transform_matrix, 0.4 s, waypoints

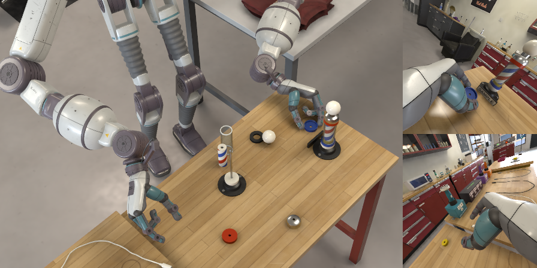R 846 -386 144, 68 36 -64, 47 -88 0, 38, tips 21 18 153, 21 98 155, 9 54 93. L 676 244 15, 82 -30 -49, -34 -94 0, 26, tips 24 -25 154, 23 -89 155, 8 -54 93. Base. Camera 1676 -664 1565, -57 28 -77, 51 86 -6
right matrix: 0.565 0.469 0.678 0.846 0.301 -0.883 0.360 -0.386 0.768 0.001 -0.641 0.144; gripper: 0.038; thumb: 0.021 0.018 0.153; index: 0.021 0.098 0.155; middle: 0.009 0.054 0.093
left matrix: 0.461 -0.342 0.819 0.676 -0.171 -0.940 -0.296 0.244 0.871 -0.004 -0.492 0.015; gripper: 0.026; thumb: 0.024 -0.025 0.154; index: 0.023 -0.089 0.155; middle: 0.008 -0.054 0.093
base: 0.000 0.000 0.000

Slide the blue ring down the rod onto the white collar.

right matrix: 0.566 0.469 0.678 0.846 0.302 -0.883 0.360 -0.386 0.767 0.001 -0.641 0.144; thumb: 0.022 0.018 0.153
left matrix: 0.456 -0.391 0.800 0.678 -0.195 -0.920 -0.339 0.233 0.869 -0.001 -0.496 0.038; gripper: 0.009; thumb: 0.023 -0.038 0.152; index: 0.024 -0.077 0.153; middle: 0.008 -0.054 0.088
